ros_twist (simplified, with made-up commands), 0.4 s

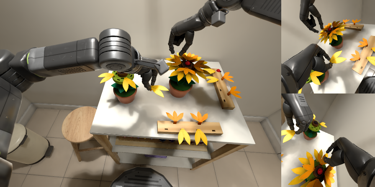R 552 -99 1048, 0 0 -100, 34 94 0, 7, tips 15 31 125, 15 62 126, 7 44 74, -10 40 66, -22 40 59. L 414 -3 998, -5 -12 -99, -89 45 -1, 2, tips 15 -35 124, 16 -58 125, 6 -44 72, -10 -40 64, -21 -39 58. Base. Head 5 49. Camera 97 6 1358, 61 5 -79, 8 -100 0

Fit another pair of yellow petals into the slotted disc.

right_twist: {linear: {x: 0.000, y: 0.000, z: 0.000}, angular: {x: 0.00, y: 0.00, z: 0.00}}
right_gripper: {position: 0.007}
right_thumb: {thumb_x: 0.000, thumb_y: 0.000, thumb_z: 0.000}
right_index: {index_x: 0.000, index_y: 0.000, index_z: 0.000}
right_middle: {middle_x: 0.000, middle_y: 0.000, middle_z: 0.000}
right_ring: {ring_x: 0.000, ring_y: 0.000, ring_z: 0.000}
right_little: {little_x: 0.000, little_y: 0.000, little_z: 0.000}
left_twist: {linear: {x: 0.079, y: 0.072, z: 0.054}, angular: {x: 0.00, y: 0.01, z: 0.69}}
left_gripper: {position: 0.000}
left_thumb: {thumb_x: 0.000, thumb_y: 0.000, thumb_z: 0.000}
left_index: {index_x: 0.000, index_y: 0.000, index_z: 0.000}
left_middle: {middle_x: 0.000, middle_y: 0.000, middle_z: 0.000}
left_ring: {ring_x: 0.000, ring_y: 0.000, ring_z: 0.000}
left_little: {little_x: 0.000, little_y: 0.000, little_z: 0.000}
cmd_vel: {linear: {x: 0.000, y: 0.000}, angular: {z: 0.000}}
head: {pan: 0.00, tilt: 0.00}
